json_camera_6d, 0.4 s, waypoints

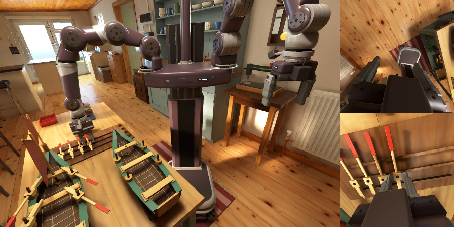R -436 147 813, 7 89 46, 79 -33 52, 34. L 360 -40 489, 6 89 46, -100 3 7, 94. Base. Camera 519, -6 -89 -46
{"right": {"position": [-0.436, 0.147, 0.813], "rotation": [-0.611, -0.327, 0.721, 0.789, -0.329, 0.519], "gripper": 0.034}, "left": {"position": [0.360, -0.040, 0.489], "rotation": [-0.044, 0.461, -0.886, -0.997, 0.032, 0.066], "gripper": 0.094}, "base": [0.000, 0.000, 0.000]}

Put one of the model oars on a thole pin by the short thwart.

{"right": {"position": [-0.436, 0.156, 0.818], "rotation": [-0.611, -0.327, 0.721, 0.789, -0.326, 0.520], "gripper": 0.034}, "left": {"position": [0.360, -0.040, 0.489], "rotation": [-0.044, 0.461, -0.886, -0.997, 0.031, 0.066], "gripper": 0.094}, "base": [0.000, 0.000, 0.000]}
